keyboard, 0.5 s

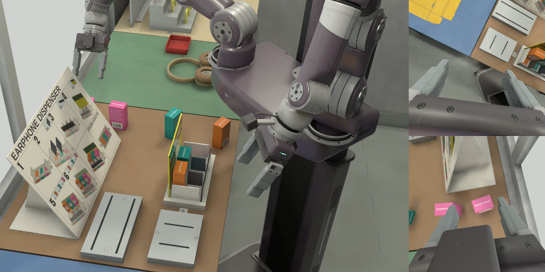R -326 959 1484, -9 77 -63, -99 1 15, 72. L 136 793 857, -43 90 -6, -14 0 99, 94. Base. Camera 1958, 3 63 78, 100 -5 0

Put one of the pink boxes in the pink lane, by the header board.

R> a13 f38 w14 i1 q8
